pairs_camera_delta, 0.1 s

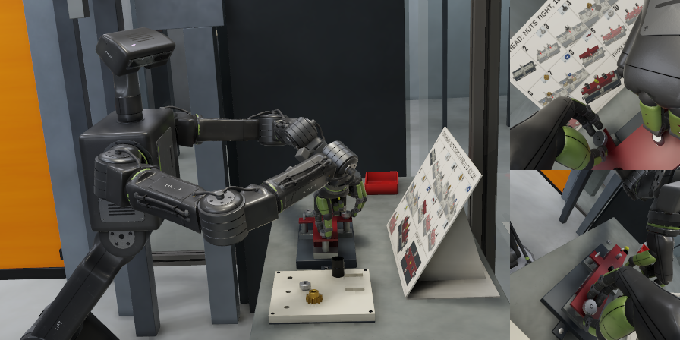R 165 139 1674, 8 96 28, -10 -27 96, 22, tips 15 28 124, 25 66 126, 6 64 124, -10 41 58, -22 41 52. L 226 101 1787, 7 96 28, -97 0 24, 23, tips 15 -27 124, 24 -66 125, 6 -64 125, -10 -41 58, -22 -41 53. Base. Camera 703, -7 -96 -28

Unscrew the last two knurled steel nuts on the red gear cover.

R: position x=-1 y=+0 z=+0 rotation rx=+1.8 ry=+23.1 rz=+6.8 grip=+1 thumb thumb_x=+0 thumb_y=+0 thumb_z=+0 index index_x=+0 index_y=+1 index_z=+0 middle middle_x=+0 middle_y=+2 middle_z=+0 ring ring_x=+0 ring_y=+0 ring_z=+1 little little_x=+0 little_y=+0 little_z=+1 | L: position x=+0 y=+0 z=+0 rotation rx=+1.9 ry=+23.5 rz=+7.3 grip=+1 thumb thumb_x=+0 thumb_y=-1 thumb_z=+0 index index_x=+0 index_y=+0 index_z=+0 middle middle_x=+0 middle_y=+0 middle_z=+0 ring ring_x=+0 ring_y=+0 ring_z=-1 little little_x=+0 little_y=+0 little_z=+0 | base forward=+0 left=+0 turn_left=+0.0
